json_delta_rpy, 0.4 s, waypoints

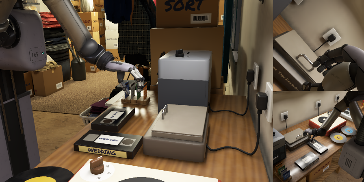R 511 -41 154, 33 0 -95, 95 -1 33, 32, tips 13 17 104, 18 61 105, 3 61 105, -10 62 102. Camera 772 -784 377, -31 91 -28, 95 31 -3

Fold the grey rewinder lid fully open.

{"arm": {"position": {"x": 62.7, "y": -9.4, "z": -20.7}, "rotation": {"roll": -0.1, "pitch": -5.3, "yaw": 0.7}, "thumb": {"thumb_x": 0.1, "thumb_y": -0.3, "thumb_z": 0.0}, "index": {"index_x": 0.0, "index_y": 0.4, "index_z": 0.0}, "middle": {"middle_x": 0.0, "middle_y": 0.2, "middle_z": 0.1}, "ring": {"ring_x": 0.0, "ring_y": -0.2, "ring_z": 0.0}}}
